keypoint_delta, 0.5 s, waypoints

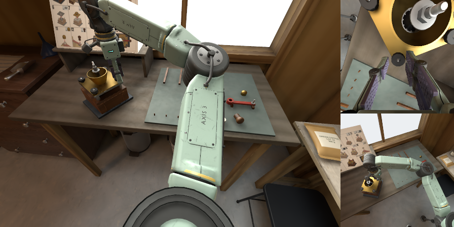R -210 350 515, 0 100 0, -38 0 93, 34. Base. Camera 486, 0 75 67, 100 0 0

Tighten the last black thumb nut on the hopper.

R496500500535501546468501455
